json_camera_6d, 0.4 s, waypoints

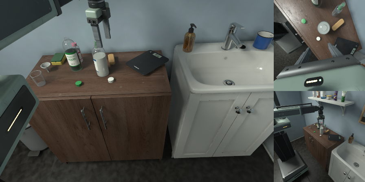R -148 -228 751, 4 72 70, 31 -67 67, 72. Camera 587, -4 -72 -69
{"arm": {"position": [-0.148, -0.228, 0.751], "rotation": [-0.949, -0.190, 0.253, 0.314, -0.673, 0.670], "gripper": 0.072}}

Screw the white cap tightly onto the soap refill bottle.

{"arm": {"position": [-0.147, -0.217, 0.740], "rotation": [-0.944, -0.200, 0.263, 0.327, -0.670, 0.667], "gripper": 0.072}}
